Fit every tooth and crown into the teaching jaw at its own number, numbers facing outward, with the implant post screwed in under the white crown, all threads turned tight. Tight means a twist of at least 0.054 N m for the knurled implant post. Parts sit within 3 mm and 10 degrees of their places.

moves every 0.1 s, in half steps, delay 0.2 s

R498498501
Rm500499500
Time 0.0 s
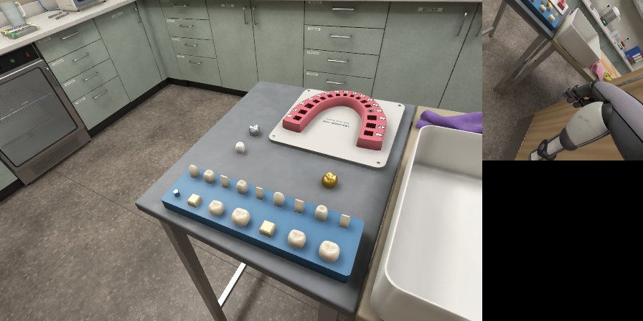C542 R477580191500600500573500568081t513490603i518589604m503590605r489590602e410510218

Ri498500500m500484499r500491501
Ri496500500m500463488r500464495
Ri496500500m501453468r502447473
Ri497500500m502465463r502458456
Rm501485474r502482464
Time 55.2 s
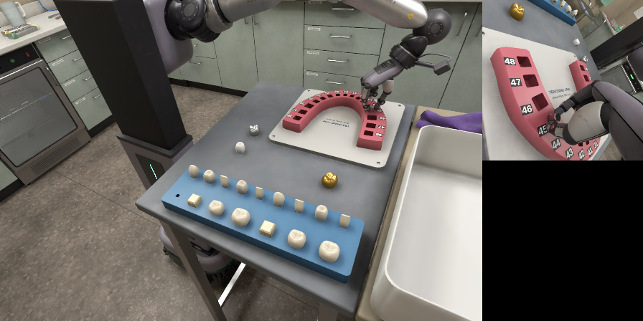C542 R572605405500600500400500498006t512526604i513552606m505538552r491536547e533535436

R497496502500372500500i500502500m500500505r500499504
R497496502500368500500m500500503r500499504
R497496500498368501500m500500502r500499504e464422550
R498496501498368501500i500499500m500500502r500499504
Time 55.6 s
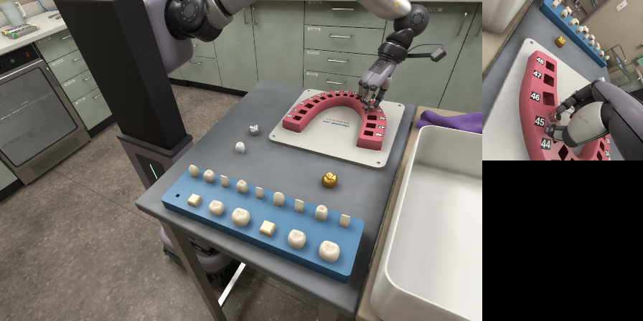C542 R572605405500600500420500440011t512523604i512557605m505536558r492535551e531525445

R500498503500368500500m500500502
R498498504500368500500m500500502e458442524
R498498504500368500500m500500502
R498498504500368500500m500500502
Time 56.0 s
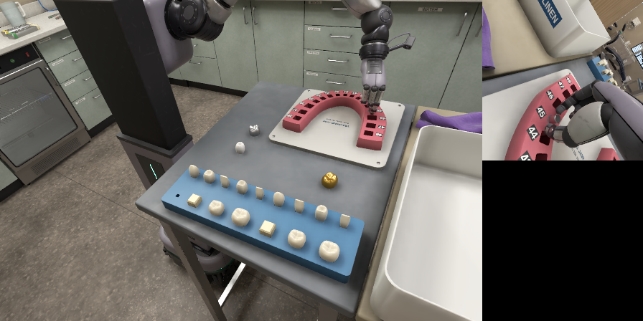C542 R572605405500600499484499401010t512523604i513556605m505536560r492534555e525512453

R498498504502368499500
R498500504502368499500m500501501e509514538
R496500505502368499500
R498498504500368500500
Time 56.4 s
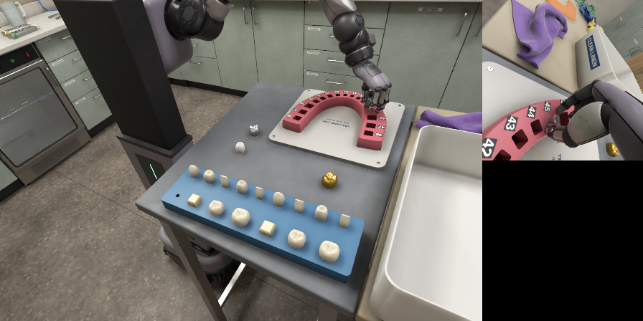C542 R572605405500600499558499418010t512523604i513556605m506536562r492534555e520506457

R498498504500368500500
R498498501502368499500
R498498501502368499500
R498498501502368499500
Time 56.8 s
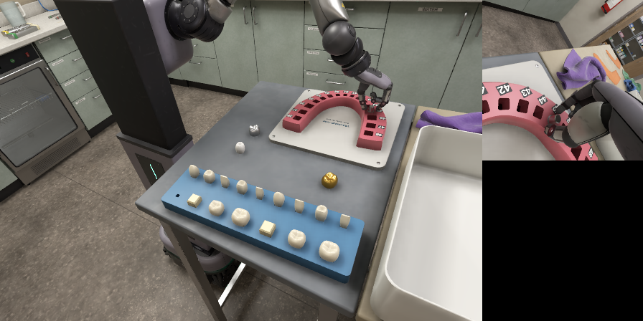C542 R572605405500600499598500481011t512523604i513556605m506537562r492534555e524511457

R498498501502368499500e517546420
R498500501501368502500
R496500501501376502500
R496498501501412502500
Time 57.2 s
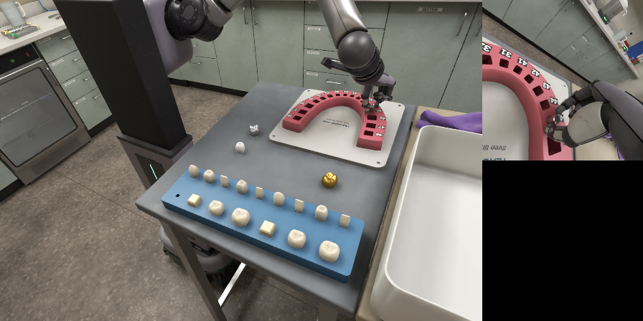C542 R572605405501600499584500555011t512523604i513556605m506537562r492534555e527517445

R496498501
R497498502500484500500
hold
R500498503
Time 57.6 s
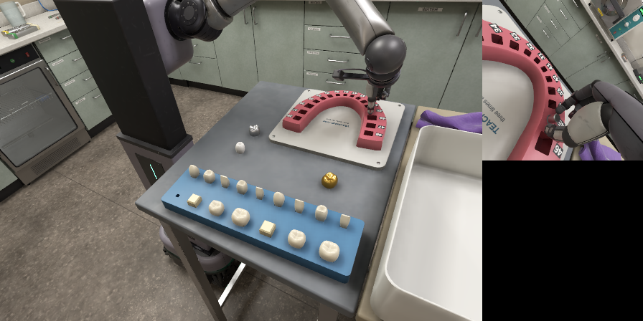C542 R572605405500600500549500587011t512523604i513556605m506537562r492534555e529524437

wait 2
R500500500t500503500i500497500
R502500499t500504500i500496500
Ri500496500
Rt500503500i500495500
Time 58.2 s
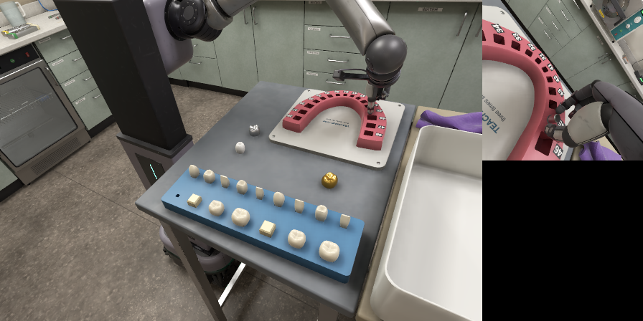C542 R572605405500600500548500588010t512524604i513555605m506537562r492534555e529524437

Rt500503500i500495500
Rt500503500i500495500
Rt500504500i500500499
R498500501500502500500t501506498i501492497r500500499
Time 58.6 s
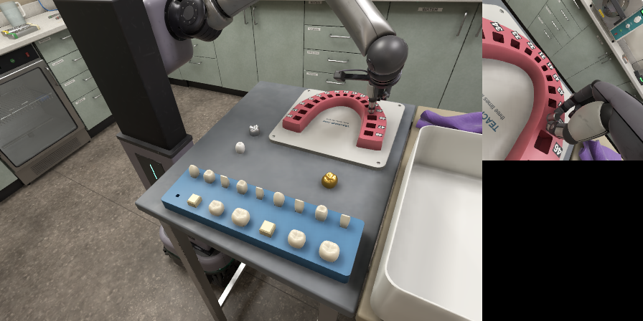C542 R572605405500600500548500588003t512528604i513550606m506537562r492534555e529525436

R498500501500516500500t502514494i503484493m500500497r500500497
R496500501500532500500t503520491i505477490
R496498501500546500500i504479490
R493498500500550500500m500500497r500500498e491472516
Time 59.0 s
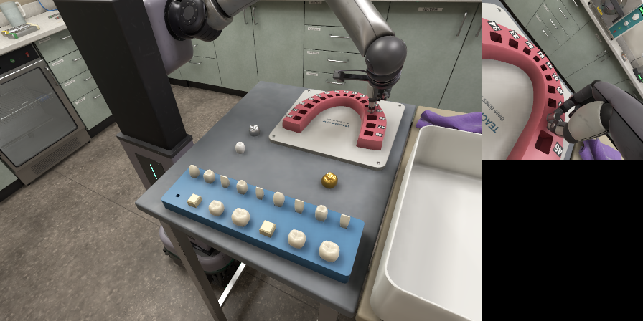C542 R572606405500600500552500585000t512530604i513548605m506537561r492534554e529524437

R493498500500552500500r500500498
R493498500500552500500t505519492m500500497r500500498
R491498501500552500500
R491498501500552500500t507519492m500500498r500500498
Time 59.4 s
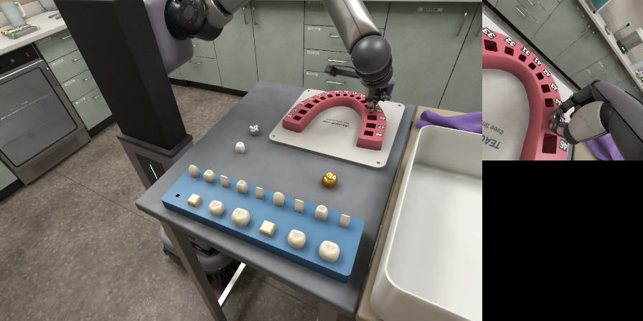C542 R572606405500600500574500567000t510531603i514548605m506537557r492534551e528520440

R491498501500552500500
R492498499500552500500t509518493m500500498r500501498
R492498499498552501500
R493498497498552501500
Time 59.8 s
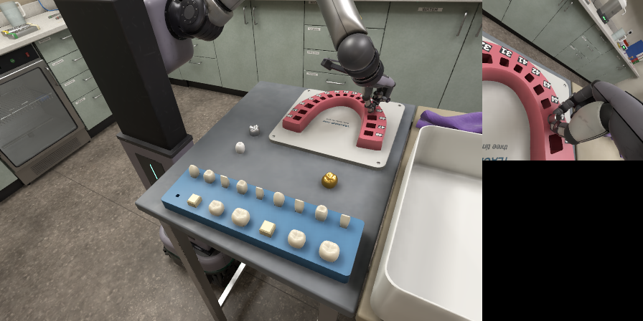C542 R572606405501600501590499543000t508531603i514548605m506537555r492534549e527516444

R493498497498552501500t511518493m500501498r500501499
R492498496500552500500e490484524
R492498496500552500500
R492498499500550500500
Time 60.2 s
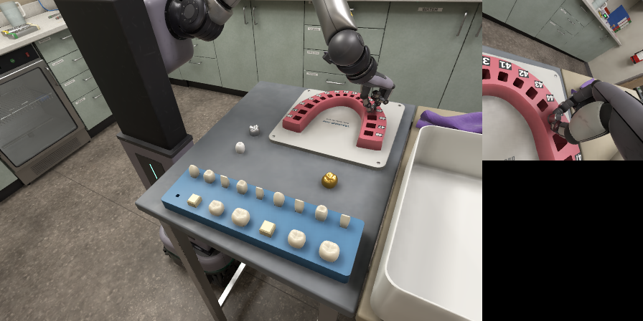C542 R572606405501600500599499514000t508532603i515548605m506538553r492535548e526514449

R492498499498536501500t512517493i503480491r500501499
R491498501498520501500
hold
Rt506515493i504480491
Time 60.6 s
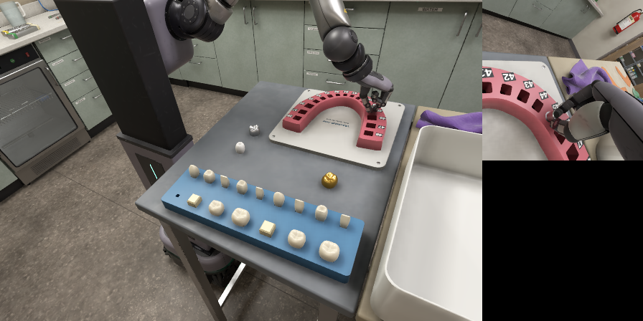C542 R571606403500600500599500489000t512534603i513547605m506538552r492536547e524512453

Rt500514494
R502496513
R505492514t500511495i503485493m500500501r500499501
R510484515t500501499i501496498m500499504r500499504
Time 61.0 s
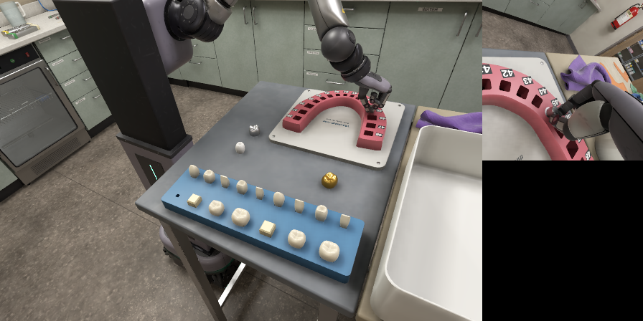C542 R570606402500600499599500486000t514537602i514542604m506538552r492537546e524511453

R513478518t500489502i499509501m500499507r500499505
R513472518t500486503i498513502m500499508r500497506
R509476516i499513501r500498506
Rt500493501i499508500r500499504
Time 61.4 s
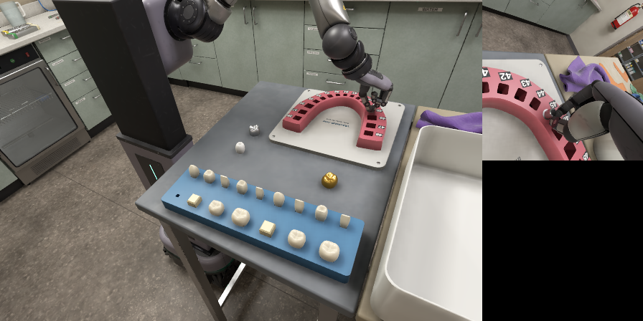C542 R571604403500600499599500487000t512531603i514548605m506537558r492535551e524511454

R500498500t500497500i500502500m499500501
R499506498t500499500
R498514501
R498518501i500499500
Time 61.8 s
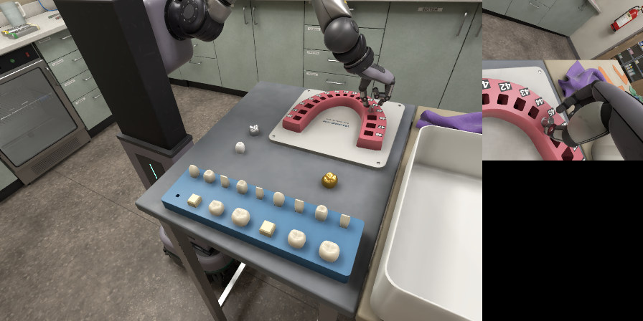C542 R572602405500600500599500487011t513523604i513557605m505537562r492534556e523510455

R498516501
hold
hold
hold
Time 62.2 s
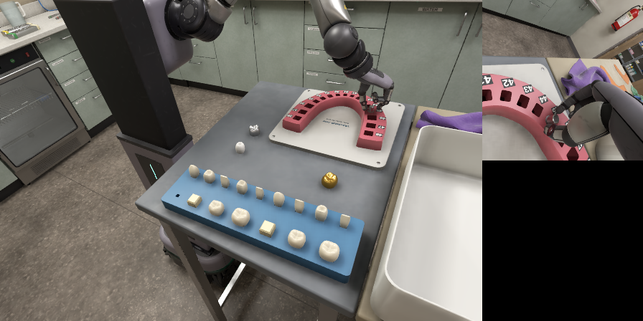C542 R572605405500600500599500487011t513523605i513556605m505537562r492534556e524511454

R497500502t500504500i500496500
R495500503501500502500t500505500i500495500
Rt500505500i500494500
R497500502t500505500i500494500
Rt500505500i501494500
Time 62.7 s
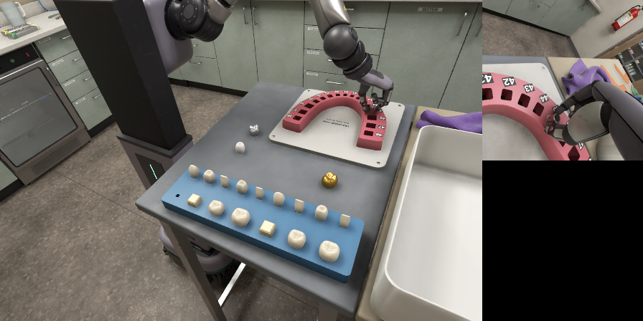C542 R572605405500600500599500487007t513525605i513553606m505537562r492534556e524511454

Rt500502500i500497500
Rt501508497i502490496r500500499
R498500501500504500500t502516493i504482492m500500497r500500497
R497500502500518500500t503522490i505477488
